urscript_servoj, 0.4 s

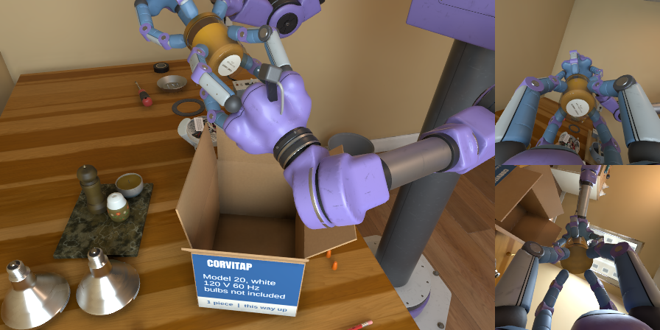R joints 51 22 71 138 -130 17, 697 -210 465, 8 94 -34, 51 25 82, 49, tips 0 -34 177, 36 0 177, -1 34 176, -37 -2 177. L joints 49 -12 47 132 -103 103, 705 -133 438, -10 -95 31, -39 32 86, 61, tips 0 39 177, 39 -1 177, 0 -42 177, -42 0 177. Camera 1028 312 678, -50 -59 -64, -77 64 1
servoj([0.8921, 0.3881, 1.2345, 2.4173, -2.2676, 0.2920]) # right
rq_move(192) # right
set_thumb([0.000, -0.034, 0.177]) # right
set_index([0.036, 0.000, 0.177]) # right
set_middle([-0.001, 0.034, 0.176]) # right
set_ring([-0.037, -0.002, 0.177]) # right
servoj([0.8517, -0.2099, 0.8262, 2.3071, -1.8054, 1.8032]) # left
rq_move(175) # left
set_thumb([0.000, 0.039, 0.177]) # left
set_index([0.039, -0.001, 0.177]) # left
set_middle([0.000, -0.042, 0.177]) # left
set_ring([-0.042, 0.000, 0.177]) # left

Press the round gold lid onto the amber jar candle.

servoj([0.9059, 0.4076, 1.2126, 2.4557, -2.2895, 0.2991]) # right
rq_move(211) # right
set_thumb([0.000, -0.019, 0.169]) # right
set_index([0.009, 0.000, 0.164]) # right
set_middle([0.000, 0.011, 0.164]) # right
set_ring([-0.010, 0.000, 0.164]) # right
servoj([0.8561, -0.2254, 0.8276, 2.2914, -1.7964, 1.8028]) # left
rq_move(194) # left
set_thumb([0.000, 0.004, 0.158]) # left
set_index([-0.008, 0.000, 0.148]) # left
set_middle([0.000, 0.007, 0.147]) # left
set_ring([0.007, 0.000, 0.147]) # left
